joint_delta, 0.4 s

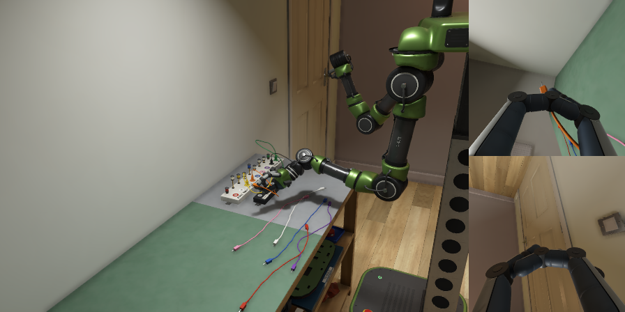R joints 15 29 125 -68 -111 -81, 538 -507 1213, 57 -63 -53, 78 62 9, 0, tips 0 -17 145, 12 -21 97, -12 20 147. L joints -7 -2 103 -48 -74 71, 574 362 952, 52 85 7, 13 0 -99, 0, tips 0 9 146, 12 21 97, -12 -11 144. Torso joints 615. Base. Camera -52 1500 1624, 50 -78 -39, -85 -52 -7

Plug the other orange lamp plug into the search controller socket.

Rt500500500i500500500m500500499 L478493528482456298500t500489495i500500500m500516493 B500500500
